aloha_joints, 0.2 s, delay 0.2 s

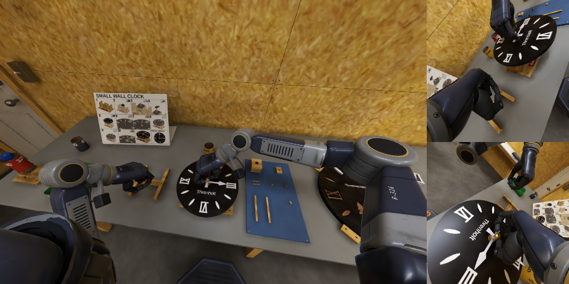R joints 17 87 -99 87 113 -50 -43, 405 80 126, -1 2 -100, -21 98 2, 5, tips 11 33 106, 27 60 107, 7 45 69, -10 42 62, -22 41 55. L joints 87 24 -46 126 61 -113 -36, 331 303 144, 0 0 -100, -82 57 0, 0, tips 17 -40 106, 19 -51 108, 7 -44 68, -10 -41 60, -22 -40 55. Torso joints 650. Base. Camera 114 13 634, 70 10 -70, 15 -99 0
[1.518, 0.426, -0.811, 2.192, 1.058, -1.968, -0.622, 0.00, 0.017, -0.040, 0.106, 0.019, -0.051, 0.108, 0.007, -0.044, 0.068, -0.010, -0.041, 0.060, -0.022, -0.040, 0.055, 0.304, 1.521, -1.728, 1.523, 1.968, -0.868, -0.748, 0.05, 0.011, 0.033, 0.106, 0.027, 0.060, 0.107, 0.007, 0.045, 0.069, -0.010, 0.042, 0.062, -0.022, 0.041, 0.055, 0.650, 0.000, 0.000, 0.000]

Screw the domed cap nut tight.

[1.518, 0.426, -0.811, 2.192, 1.058, -1.968, -0.623, 0.01, 0.018, -0.042, 0.106, 0.020, -0.048, 0.107, 0.007, -0.044, 0.067, -0.010, -0.041, 0.060, -0.021, -0.040, 0.054, 0.304, 1.521, -1.728, 1.523, 1.968, -0.868, -0.748, 0.00, 0.015, 0.044, 0.103, 0.023, 0.049, 0.103, 0.007, 0.045, 0.069, -0.010, 0.042, 0.062, -0.022, 0.041, 0.055, 0.650, 0.000, 0.000, 0.000]
